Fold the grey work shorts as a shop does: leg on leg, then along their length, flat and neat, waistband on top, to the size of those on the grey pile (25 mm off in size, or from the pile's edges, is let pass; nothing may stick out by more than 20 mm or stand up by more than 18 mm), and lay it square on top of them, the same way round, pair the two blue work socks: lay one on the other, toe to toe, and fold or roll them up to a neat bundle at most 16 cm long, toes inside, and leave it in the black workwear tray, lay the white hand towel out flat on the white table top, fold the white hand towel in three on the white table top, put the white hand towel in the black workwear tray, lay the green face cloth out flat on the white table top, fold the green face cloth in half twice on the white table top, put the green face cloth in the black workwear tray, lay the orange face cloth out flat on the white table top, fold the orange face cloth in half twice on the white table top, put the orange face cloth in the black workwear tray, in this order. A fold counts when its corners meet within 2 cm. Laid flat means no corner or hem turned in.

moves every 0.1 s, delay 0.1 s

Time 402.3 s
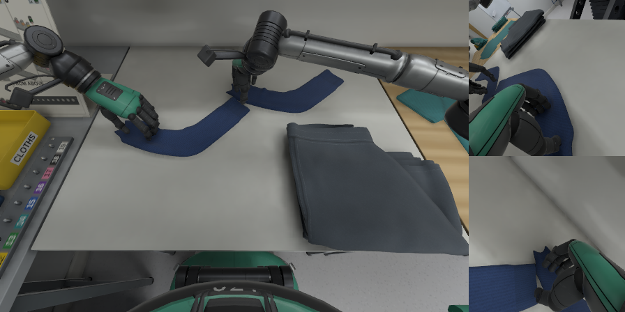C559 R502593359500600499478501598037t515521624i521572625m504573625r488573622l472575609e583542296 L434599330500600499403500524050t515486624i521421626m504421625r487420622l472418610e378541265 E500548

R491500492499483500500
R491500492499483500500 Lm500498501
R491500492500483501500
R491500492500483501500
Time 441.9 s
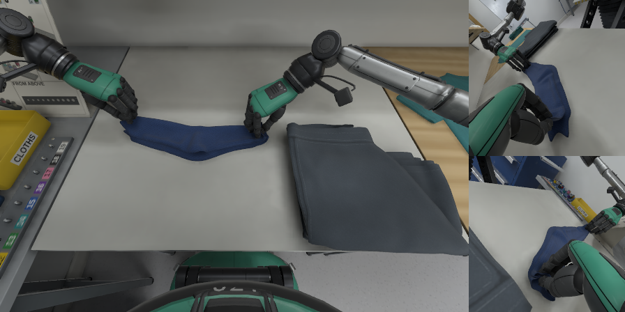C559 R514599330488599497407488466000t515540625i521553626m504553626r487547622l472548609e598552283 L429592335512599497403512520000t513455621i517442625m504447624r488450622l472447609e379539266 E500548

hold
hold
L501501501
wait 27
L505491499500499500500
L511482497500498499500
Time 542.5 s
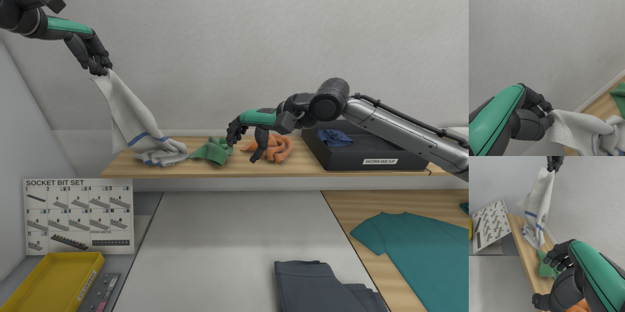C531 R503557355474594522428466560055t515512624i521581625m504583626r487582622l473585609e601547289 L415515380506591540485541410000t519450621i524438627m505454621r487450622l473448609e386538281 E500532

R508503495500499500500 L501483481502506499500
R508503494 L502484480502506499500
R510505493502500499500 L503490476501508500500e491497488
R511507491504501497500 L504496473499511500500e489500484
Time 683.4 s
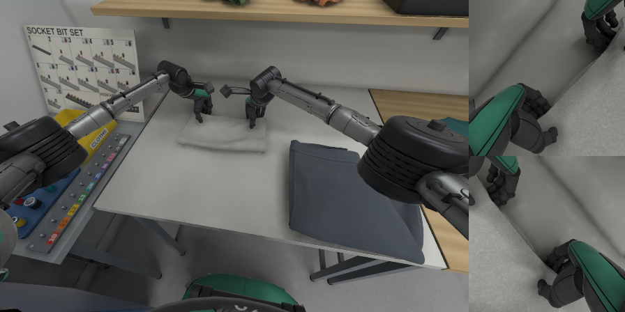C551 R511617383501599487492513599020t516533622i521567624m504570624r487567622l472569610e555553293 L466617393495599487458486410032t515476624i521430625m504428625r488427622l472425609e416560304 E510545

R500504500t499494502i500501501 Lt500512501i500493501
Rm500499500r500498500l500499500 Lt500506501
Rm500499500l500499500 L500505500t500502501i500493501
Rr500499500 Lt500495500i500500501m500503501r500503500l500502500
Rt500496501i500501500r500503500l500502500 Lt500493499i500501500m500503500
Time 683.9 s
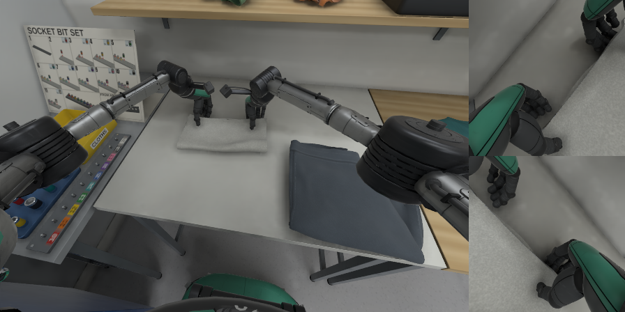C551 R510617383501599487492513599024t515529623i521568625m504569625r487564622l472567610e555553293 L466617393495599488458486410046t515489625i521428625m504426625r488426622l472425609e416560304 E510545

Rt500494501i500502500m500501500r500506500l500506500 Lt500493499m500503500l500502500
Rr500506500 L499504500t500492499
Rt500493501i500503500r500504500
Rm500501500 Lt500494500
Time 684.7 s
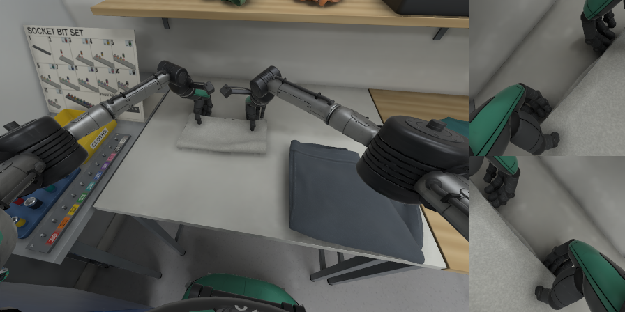C551 R511617383501599487492513599032t515524624i521570625m504570625r487571622l472572610e555553293 L466617393495599487459486410032t515478624i521431625m504431625r488433622l472431609e416560304 E510545

R501504499t500499500i500501500r500497500l500497500 Lt502478494i500510498m500506499r500502500l500502500
Rt501511498i499495499m500498499r500495500l500495500 Lt503478492i500511497m500507498r500503500l500503500
Rt502522494i499489497m500495498 L500504501t502484495i500509498m500506499r500503500l500504500
Rt503531490i499484496m500492498 Lt500493499i500504500r500504500l500504500
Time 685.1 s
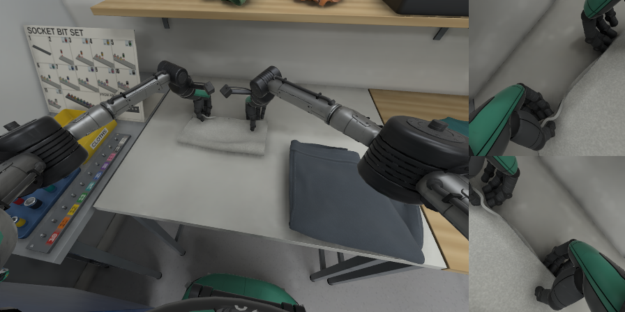C551 R511617383501599486492514599029t515525624i521568625m504569624r487567622l472569610e556553293 L466618392494599487458486410007t517461620i521441623m504438623r488437622l472435609e416560304 E510545

Rt504532487i500484495m500491498r500498500l501498500 Lt500493498i500505499m500504500r500504500l501503500
Rt503524489i500487496m500492498r500497500l501498500 L500504500t499494499i500505499m500504500r500504500l501504500
R501504501t502518492r500496500l500497500 Lt499497500i500504500r500504500
Rt501515494i499488496m501495499r500496500l500496500 Lt499501501i500502500m500502500
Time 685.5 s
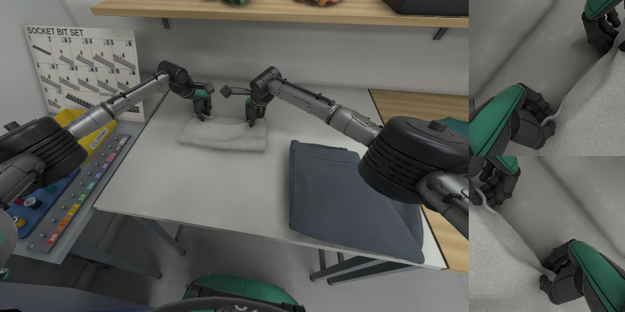C551 R511617383501599487492513599006t517542620i521562624m504563623r487564622l473566610e556553293 L466617393495599487458486410006t517461621i521441624m504440624r488441622l473440609e416560304 E510545

R500504500t501511497i499490498m501496500r500496500 Lt498502501r500503500l500502500
Rt500506498i500492498m500497500l500497500 Lt498503501i500501500m500502500
Rt501511496i500489497m500495499r500497500 Lt499499500i500503500m500503500
R501505500t500511496l500498500 Lt499496499i500505499l500501500
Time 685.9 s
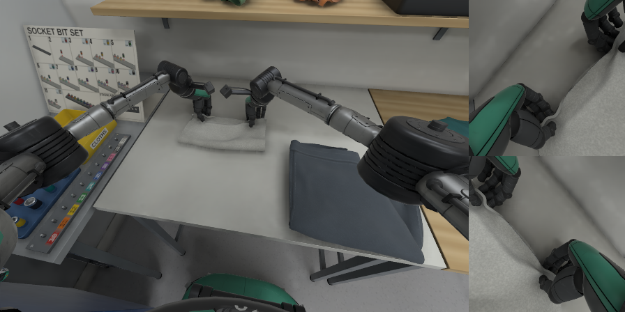C551 R511617383501599487492513599006t517542621i521563625m504562624r487560622l472562610e556553293 L466617393495599487458486410007t517463622i521440625m504441625r487444622l473442609e416560304 E510545

Rt502520491i499483495m500492498 Lt500487496i499510497m501505498r500501499
Rt503525487i499481493m500491497 Lt501478491i499514495m501508497r500502499l500501500
Ri499481493r500498499l500499500 L499504500t502472487i499517493m501510496l500501500
R500504500t503526486i499480492m501490496r500497499l500498500 Lt503471485i499518492m500509496r500502500l500502500
Rt503526486 Lt503471485i499519492m500509496r500502500l500502500
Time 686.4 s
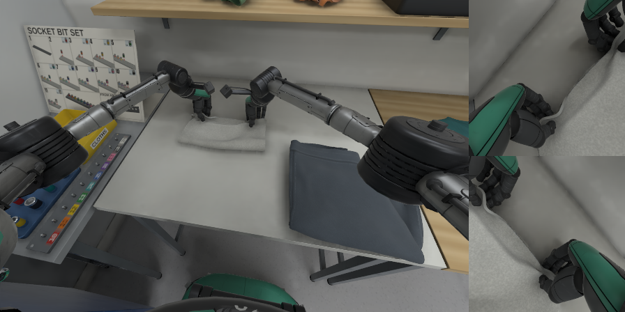C551 R511617383501599487492513599004t517542621i521562625m504561624r487559622l472560610e556553293 L466617393495599487458486410003t517461622i521442625m504444624r487445622l473443609e416560305 E510545

Lt503471485i499520492r500503500l500502500
R501505500t503527486i499479492l500499500 Lt503470484m501510496
Li498521491l500502500
Rr500498500 Lm501511496r500502500
R501504500t503527485i499478491m500489496l500499500 Lt503469484i497521491
Lr500502500l500501500
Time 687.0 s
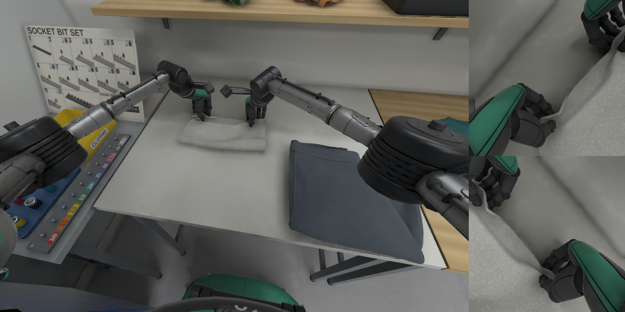C551 R511617383501599487492513599004t517543621i521562625m504561624r487557622l472558610e556553293 L466617393495599487458486410002t518460622i523442625m505445625r487448622l472447609e416560304 E510545

Rt503528485r501498500 Li496521491m500511495
Rl500499500 Lr500502499l500501500
Rm501489496 Lt503469484i495521491l500501500
Li498523490m500511495
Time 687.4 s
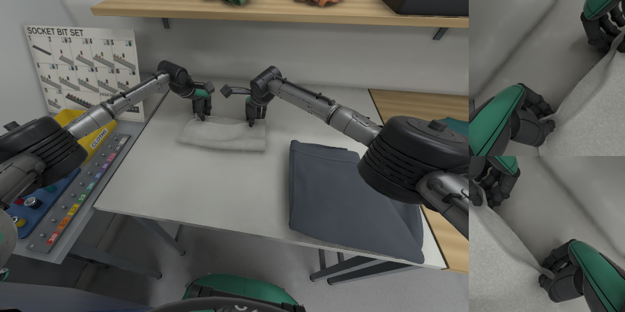C551 R511617383501599487492513599003t518542621i522561625m504560625r488556622l472557610e556553293 L466617393495599487458486410000t516459622i520442625m504446625r487449622l472448609e416560304 E510545

Ri498477491r500498499 Ll500501500
Lt504469483m501511495r501502500
Rt502529484l500499500 Li498524490l500501500
Rt501530484m500489495r500498500 Lt502468483m502511495
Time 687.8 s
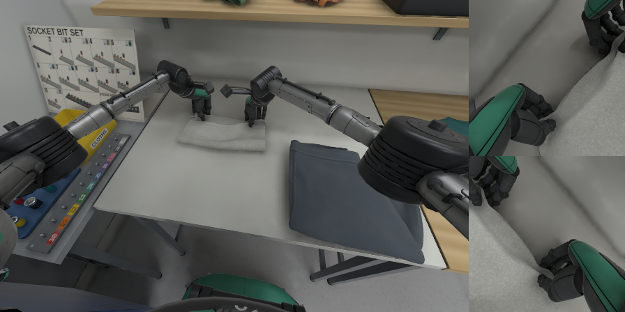C551 R511617383501599487492513599003t520542622i527560626m504559625r488555622l472556610e556553293 L466617393495599487458486410000t518459622i523442626m503446625r487450622l472449609e416560304 E510545

Lr500501500l500501500
R499503499m501488495r500498500 L500504499i497524489r500501500
R499496497l500499500 L499497497m500512494l500501500
R499489496i492478491 L499489495t502467482r500501500
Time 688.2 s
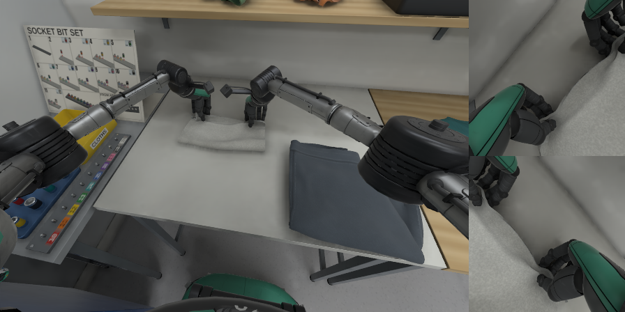C551 R511616383501599487492513599003t521542622i528560626m504559625r487554622l472555610e556553293 L466617392495599487458486410000t518459623i522442626m505447625r488451622l472450609e416560304 E510545

R499483496499499500500t500531483 L499483495
R499480495i494476490r500498500 L499480495r500501500
R500481494i500474489m500490495l500499500 L498480495
R500484495 L498483495i498525489l500501500
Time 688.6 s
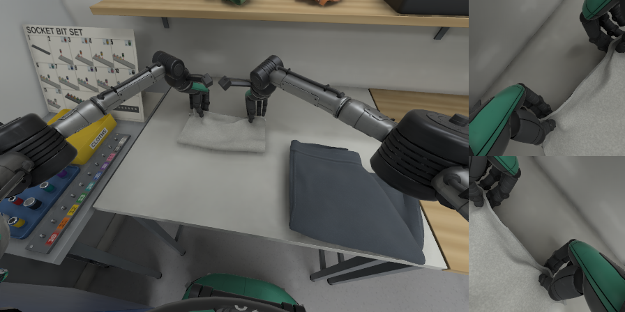C552 R510609380501599486491514599000t518544622i517562626m505556625r487552622l472554610e560551293 L466610390494599487458486410000t518458623i521442626m505447625r488452622l472450609e413558303 E510545

R500490498 L499490497
Rt502529484
hold
hold
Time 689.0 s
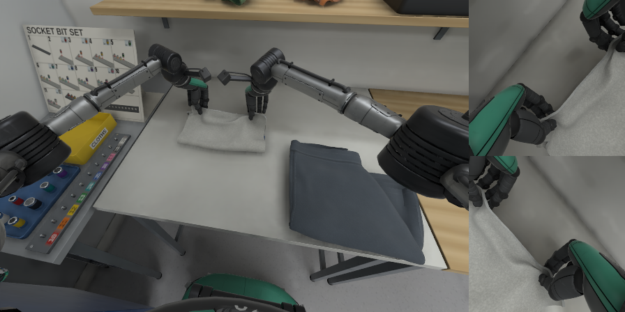C552 R510606379501599486491514599000t518544622i517562626m504557625r487552622l472554610e562550293 L465606389494599487458486410000t519459623i524443627m505447626r488452622l472451609e411557303 E510545

hold
R499491494501500500500 L499490494501501500500
R499482489 L499482489
R499478487502500500500 L498478486501500500500
R498479487 L498479486502500499500
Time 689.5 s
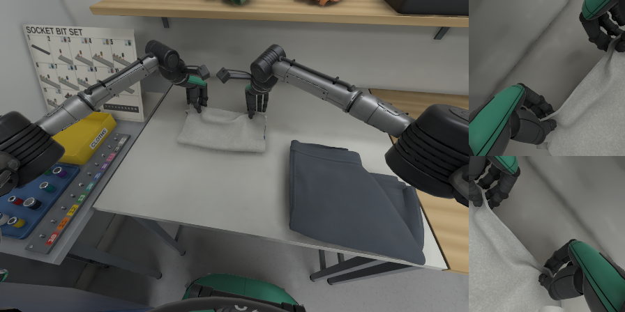C552 R510602377501599487491513599000t518544622i517562626m504557625r487552622l472554610e565549292 L465602386494599488458487410000t519459623i524443627m505447626r488452622l472451609e408556301 E510545

R498479488501500500500e513491499 L498479487
R497479488502500501500e513490499 L498479487501500499500
R498480487 L499479487
R498479487501500500500 L499479487501500500500
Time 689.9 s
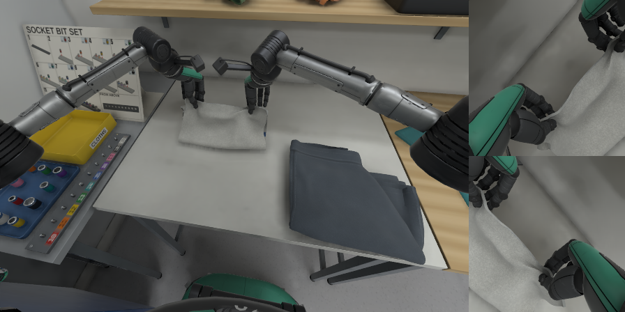C552 R509593372501600490491510599000t518544622i517562626m504557625r487552622l472554610e572545291 L464593381495599491458490410000t519459623i524443627m505447626r488452622l472451609e402554299 E510545

R498479488502500500500 L499479488502500499500
R499478490502500500500 L498478489502500499500
R499478491502500500500 L499478489502500499500
R499479490503500500500 L499478490502500499500
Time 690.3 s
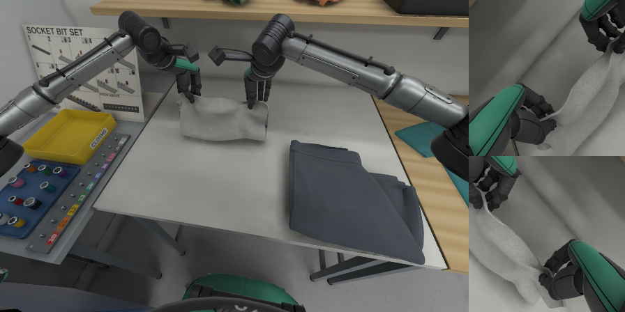C552 R508584367500600493491507599000t518544622i517562626m504557625r487552622l472554610e576543291 L464584376497600494458493410000t519459623i524443627m505447626r488452622l472451609e398551296 E510545

R499479490503500500500 L499479490502500499500e491491495
R499478490502500500500 L499479490502500499500
R499478490502500501500 L498478490502500498500
R499478491503500501500 L499478490502500498500
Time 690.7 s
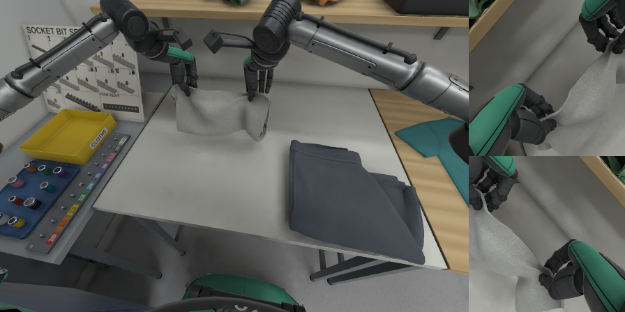C552 R507574363500600498491502600000t518545622i517563626m504557625r487552622l472554610e579539290 L463574372498600498458497409000t519458623i524442627m505446626r488452622l472451609e394548294 E510545

R502477493503500500500e507489498 L502478492502500499500
R505477496503500500500e507488498 L505477495503500499500
R507478497502500500500 L507477496503500499500
R507477497502500500500 L507477497502500499500
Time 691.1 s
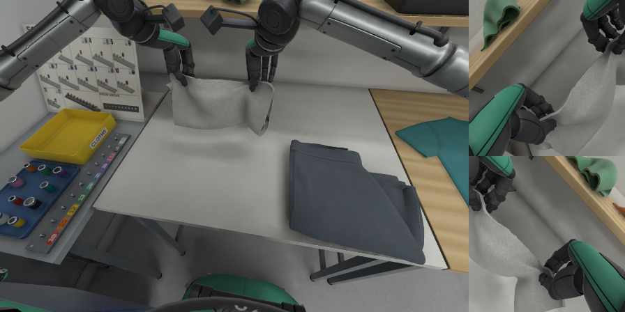C552 R508565360500600502491498600000t518545622i517563626m504557625r487552622l472554610e582535289 L464565368500600502458502409000t519458623i524442627m505446626r488452622l472451609e392545293 E510545

R507477497503500500500 L506477497502501499500
R506478498503500500500 L505479497503501499500
R503487498 L504486497502500499500
R501495499m500489495
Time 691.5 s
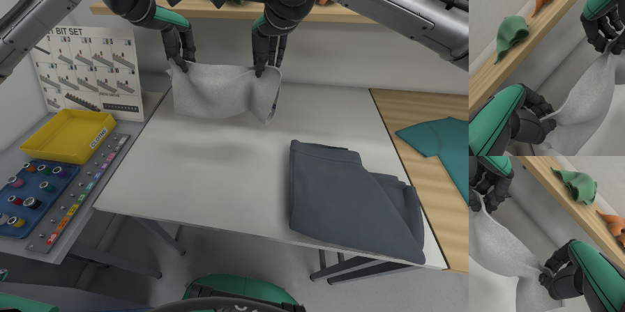C552 R511555359500600506491494599000t518545622i517563626m504557625r487552622l472554610e584532288 L467555367502600506457506410000t519458623i524442627m505446626r488452622l472451609e393543295 E510545

hold
Li495525488
hold
hold
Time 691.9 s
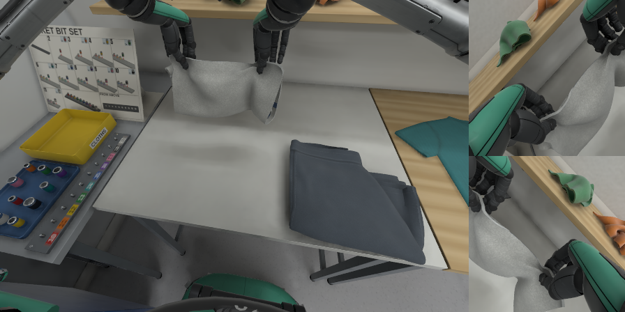C552 R511554359500600506491494599000t518545622i517563626m503557625r487552622l472554610e584531288 L467554367502600506457507410000t519458623i524442627m505446626r488452622l472451609e394543295 E510545

Li496526488
hold
hold
hold
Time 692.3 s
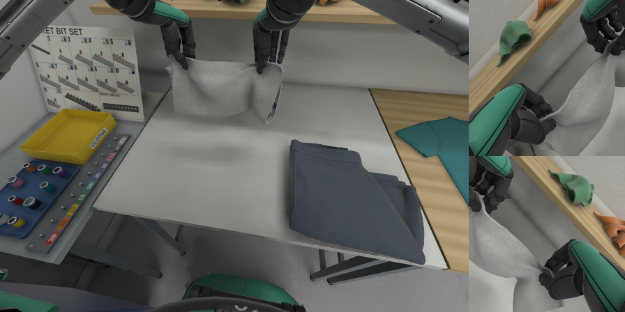C552 R511554359500600506491494599000t517545622i517563626m503557625r487552622l472554610e584531288 L467554367502600506457507410000t518458623i522442627m505447626r488452622l472451609e394543295 E510545

Lm500513494
hold
R500499500 L500499500
R500495500501500500500e499501499 L500495500e501497499
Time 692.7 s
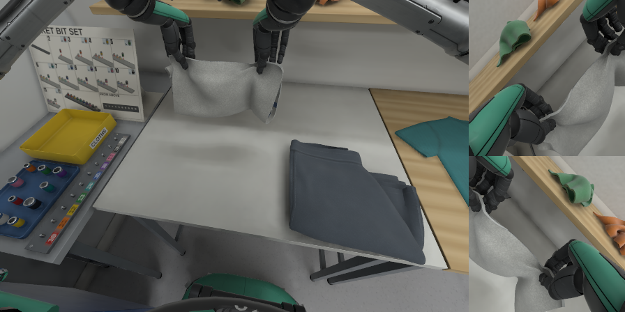C552 R511554359500600506491494599000t517545622i517563626m503557625r487552622l472554610e584531288 L467554367503600506457507410000t518458623i522442627m504447626r488452622l472451609e394543295 E510545

R500488499e496500498 L500488499t503467481e503494499
R500482498e494496497 L500481498501500500500e504490498
R500478498e493491497 L500478498e505486498
R500474499e492488497 L500474499e506483499
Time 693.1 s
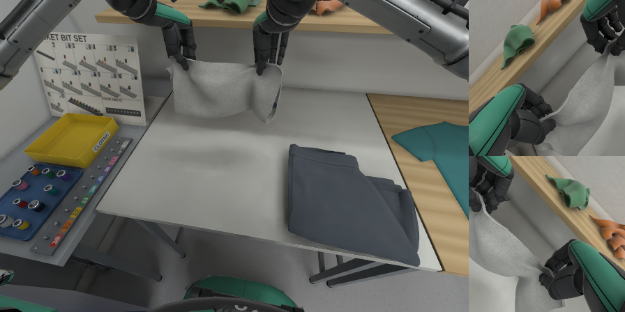C551 R512554360499600507491493599000t517545622i517563626m503557625r487552622l472554610e583535289 L467553368503600507457507410000t518458623i522442627m504447626r488452622l472451609e395545296 E510545

R500474500e492487497 L500474500e506483499
R500478500e494486496 L500478500e505483498
R500478500e495484496 L500478500e504482498
R500480500e495485496 L500480500e503482498
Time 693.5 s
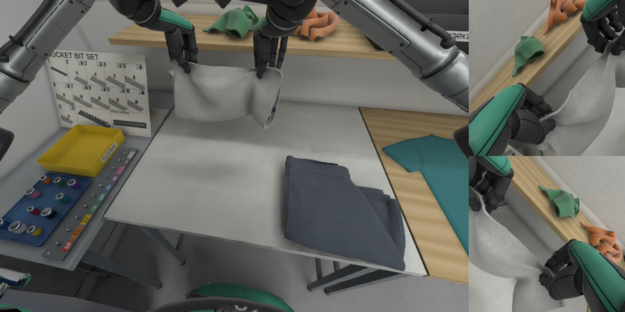C549 R512553364500600507491493599000t517545622i517563626m503557625r487552622l472554610e580539291 L468553372503600507457507410000t518458623i522442627m504447626r488452622l472451609e398547300 E510545

R500481500e495486496 L500481500e503483498
R500481500e496485496 L500482500e503483497
R500480500e496484496 L500479500e503482498
R500480500e496484497 L500479500e504482499
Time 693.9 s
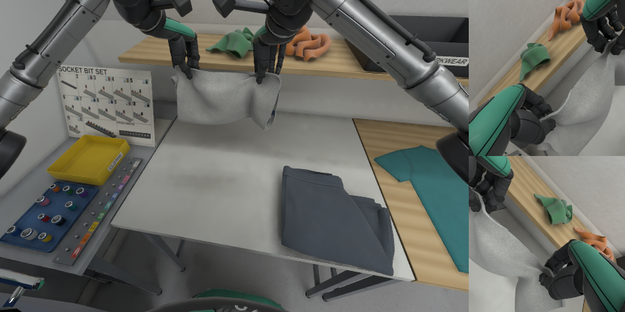C547 R513554367500600507491493599000t517545622i517563626m503557625r487552622l472554610e579542293 L469554375503600507457507410000t518458623i522442627m504447626r488452622l472451609e401549302 E510545

R500482500e496486497 L500482500e503484498
R500482500e496486497 L500482500e503483498
R500481500e495485497 L500481500e503482498
R500479500e495485497 L500480500e504482499
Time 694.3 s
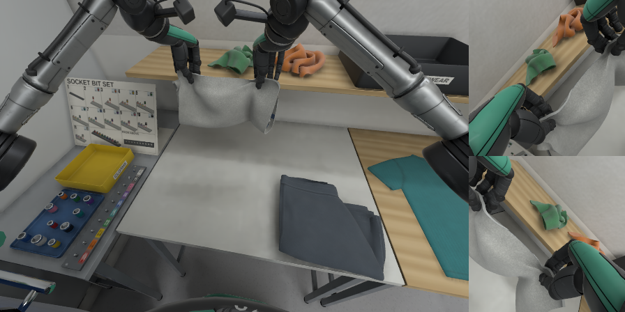C546 R513555369499600507491493599000t517545622i517563626m503557625r487552622l472554610e577545294 L469554377503600507457507410000t518458623i522442627m504447626r488452622l472451609e402551303 E510545

R500480500e494486498 L500480500e504483499
R500483500e494489498 L500483500e504485499
R500489500e495493497 L500489500e503489498
Re495500498 L501495500e503496499
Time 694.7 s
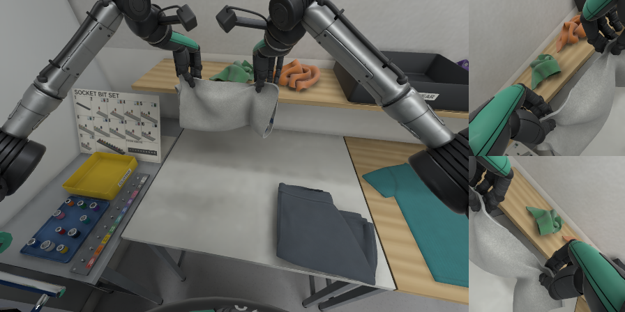C545 R514556371500600507491493599000t518545622i517563626m503557625r487552622l472554610e575549294 L469556379502600507457507410000t518458623i522442627m504447626r488452622l472451609e404553304 E510545

Le503501500
hold
hold
hold
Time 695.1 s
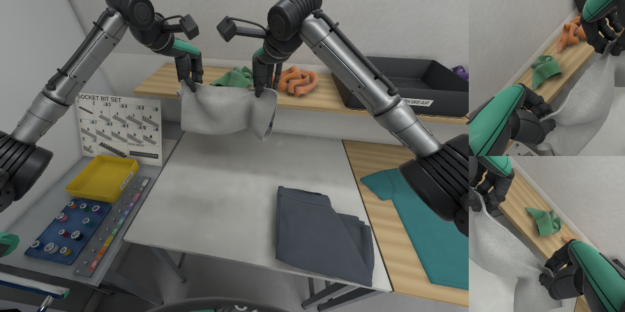C545 R514558371500600507491493599000t517545622i517563626m503557625r487552622l472554610e574552294 L469558379502600507457507410000t518458623i522442627m504447626r488452622l472451609e405556304 E510545

hold
E496498
E477491
E449479
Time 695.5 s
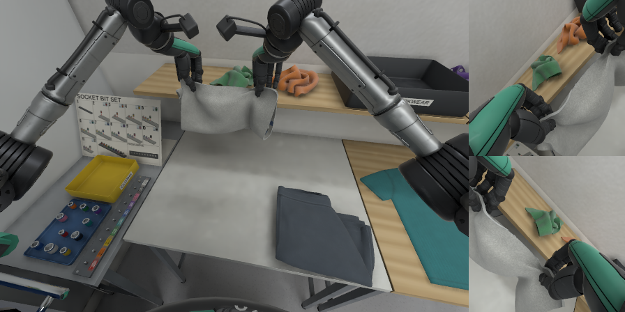C545 R513558371500600507491493599000t517545622i517563626m503557625r487552622l472554610e573552294 L469558379502600507458507410000t518458623i522442627m504447626r488452622l472451609e405556304 E510545

E425470
E421468
E439475
hold
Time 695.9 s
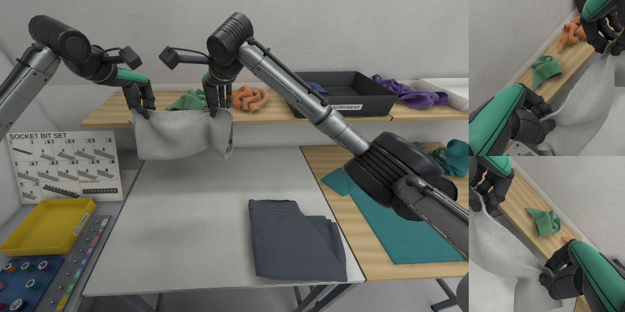C539 R477560370498600507465493594000t517545622i517563626m503557625r487552622l472554610e555553311 L432560366501600507482507402000t518458623i522442627m504447626r488452622l472451609e390558277 E495539

hold
hold
hold
hold
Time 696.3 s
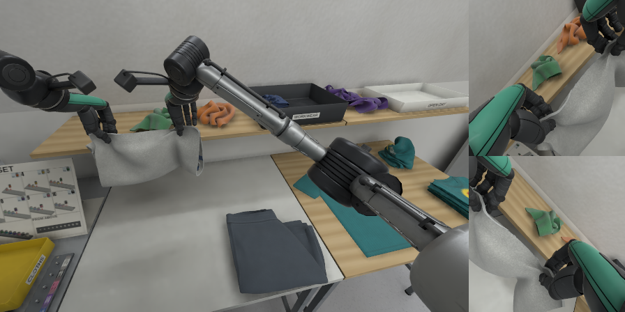C536 R461561366497600506454493589000t517545622i517563626m503557625r487552622l472554610e546554317 L417561357500600507494507400000t518458623i522442627m504447626r488452622l472451609e386558263 E488536

hold
hold
hold
hold
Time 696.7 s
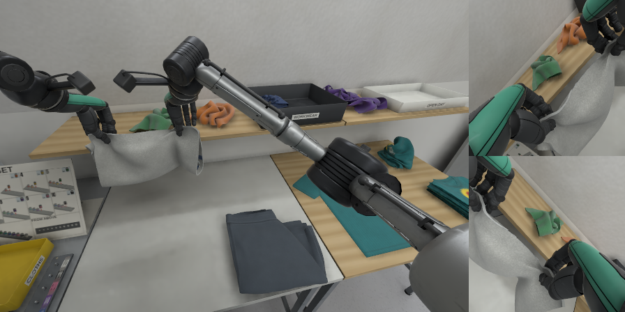C536 R461561366497600506454493589000t517545622i517563626m503557625r487552622l472554610e545554317 L417561357500600507494507400000t518458623i522442627m504447626r488452622l472451609e386558263 E488536

hold
hold
hold
hold
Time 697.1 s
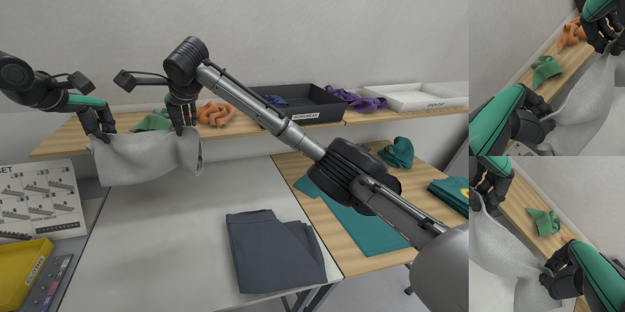C536 R461561366497600506454493589000t517545622i517563626m503557625r487552622l472554610e545554317 L417561357500600507494507400000t518458623i522442627m504447626r488452622l472451609e386558263 E488536

hold
hold
B500495500
B501484500
